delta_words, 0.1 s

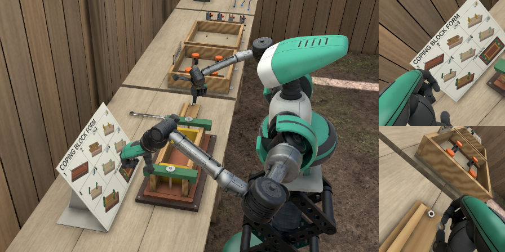R 57 1088 1818, 0 100 -1, 14 0 99, 4, tips 18 32 106, 18 60 108, 6 44 64, -10 41 57, -21 40 52. L -141 872 1030, 0 100 0, 90 0 -44, 25, tips 16 -19 106, 17 -75 108, 6 -43 74, -9 -40 66, -21 -39 59. Base. Camera 1148, 1 56 83, 100 -3 0

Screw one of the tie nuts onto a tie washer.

R left 7 up 41 near 38 ccw 11 close 4t500506498i501493496m500501499r500500500l500500500 L right 0t500500500m500500500r500500500l500500500 B500500500
